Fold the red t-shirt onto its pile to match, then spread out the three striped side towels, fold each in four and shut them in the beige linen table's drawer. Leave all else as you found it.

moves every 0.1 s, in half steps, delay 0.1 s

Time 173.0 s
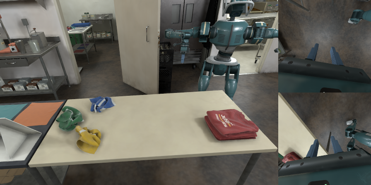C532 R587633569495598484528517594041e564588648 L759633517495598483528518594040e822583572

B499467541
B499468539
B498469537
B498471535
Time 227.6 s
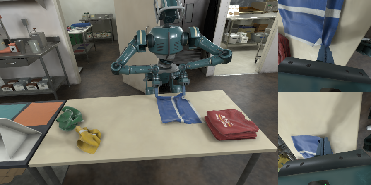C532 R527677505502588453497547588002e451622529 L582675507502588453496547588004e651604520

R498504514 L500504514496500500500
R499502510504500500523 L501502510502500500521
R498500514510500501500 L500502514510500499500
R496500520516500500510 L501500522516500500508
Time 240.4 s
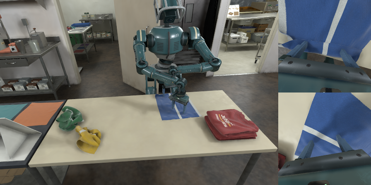C532 R562681466499600500427499568075e501612507 L558681517499600500401499484109e632617517

L500502500
L500502500
L500504500
hold
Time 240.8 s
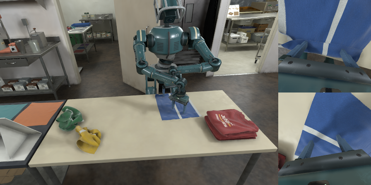C532 R562681466499600500427499568075e501612507 L558681517499600500401499484109e632617517

L500502500
hold
L500502500
hold
L500500500
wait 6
R500502500
R500504500
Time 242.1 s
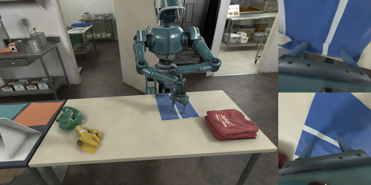C532 R562681466499600500427500568075e501612507 L558682517499600500401499484109e632617517

R500506500
R500508500
R500508500
R500506500
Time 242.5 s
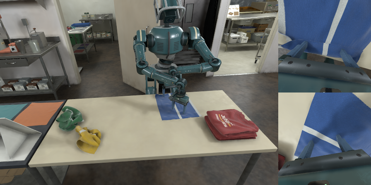C532 R562682466499600500427500568075e501613508 L558682517499600500401499484109e632617517

R500506500
R500508500
R500508496
R499508488 L498500500500500498500
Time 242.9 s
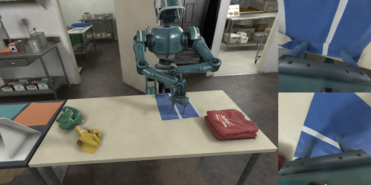C532 R562683466499600500427499568075e502613508 L558682518499600500401499484109e632617517

R500508480
R499506476
R499506476
R499506476
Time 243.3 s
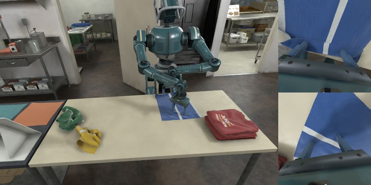C532 R562683462499600500427499568075e506612508 L558682518500600500401500484109e632617516

R499506476
R501506474
R501506474
R499506476
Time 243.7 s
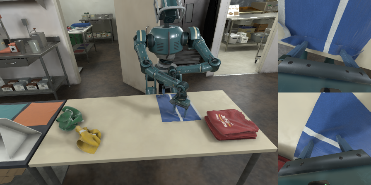C532 R563683457499600501427499568075e511611508 L558682518500600500401500484109e632617516

R499506476
R499506476
R499506476
R499506476
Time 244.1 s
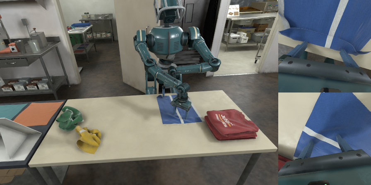C532 R563683452499600501427499568075e519610510 L558682518500600500401500484109e632617516

R501506478
R500506486
hold
hold
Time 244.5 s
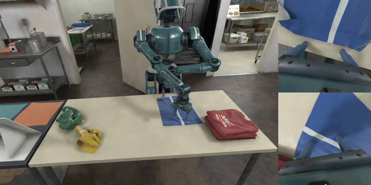C532 R563683450500600500427499568075e529607513 L558682518500600500401500484109e632617516

R498506498
hold
hold
R498486498498502500496 L502486498500506500496
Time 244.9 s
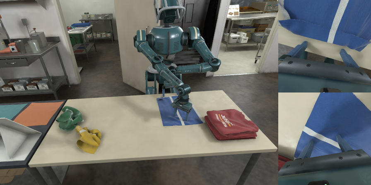C532 R563683450499600500427499568075e529607513 L558682518500600500401500484109e632617516

R496466500498504500490 L506468499500512502487
R489446507498510500495 L510454499500522502500
R488438515498514498500 L514448502500530500488
R479446520498516498497 L518450500500534500500
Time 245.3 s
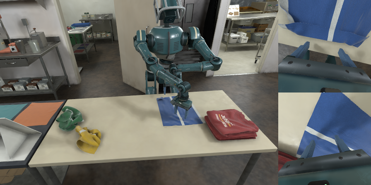C532 R562675450499600499430500572068e512606507 L559674517499600500400499496092e634612515

R473456521500518498493 L521458496498536500492
R471464525500518500500 L525466497498536498500
R466468528500518500497e432492498 L527470497500534498492
R460472533498520500500e428492499 L529472493498534500500
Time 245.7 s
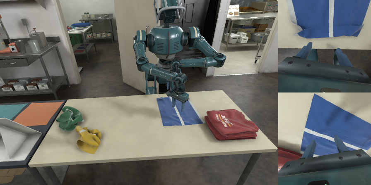C532 R555665456500600497442502581058e497605505 L565665517500600499403500525073e639606515

R453474535498520500497 L529474492498536500493
R451476538498520500500 L531476494498536498500
R447480540500522498500 L535478492498534498495
R440484543500522498500 L537482491496534500500
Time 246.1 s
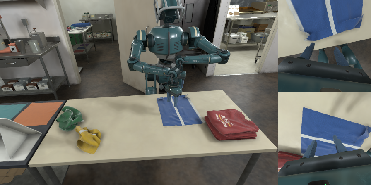C532 R544660464500600495455504589055e481604507 L572659516500600497413501550061e646600516

R436486546498522498496 L540484489496534500495
R433488550498524500500 L542488489496536498500
R429490552498524500500 L544490489496536498496e540474521
R425494553498524498500 L546492488496534498500
